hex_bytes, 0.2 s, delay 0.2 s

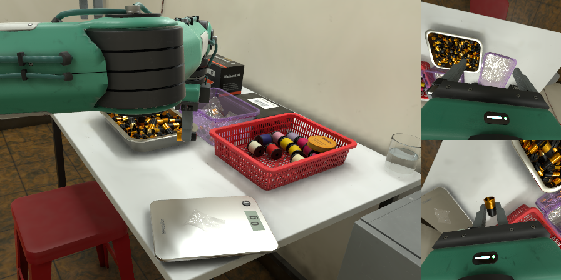R -22 358 776, 1 100 1, 4 -1 100, 23. L -319 185 1107, 0 100 0, -55 0 83, 110. Camera 470, 4 43 90, 100 -8 0

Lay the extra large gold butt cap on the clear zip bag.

7655B081880B8047FFD828007FD7FE8008007FF000
